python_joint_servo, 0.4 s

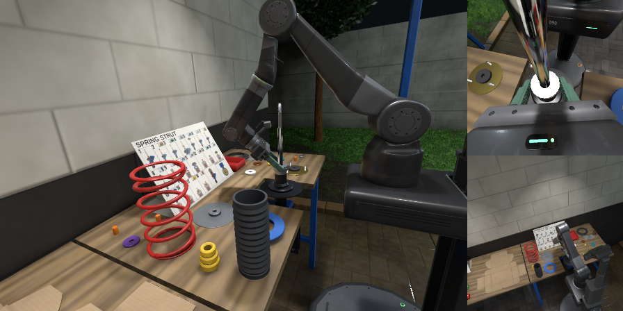R joints -10 54 91 -7 79 -5, 406 -31 114, -67 -23 -71, -33 94 0, 57. Torso joints 518. Base. Camera 164 751 418, 47 -83 -30, -88 -47 -8
arm.servo_j([-0.176, 0.937, 1.594, -0.117, 1.387, -0.095])
arm.gripper.move(0.057)
torso.move(0.518)
base.move(0.000, 0.000, 0.000)

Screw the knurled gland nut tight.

arm.servo_j([0.005, 0.941, 1.525, 0.160, 1.453, 0.150])
arm.gripper.move(0.047)
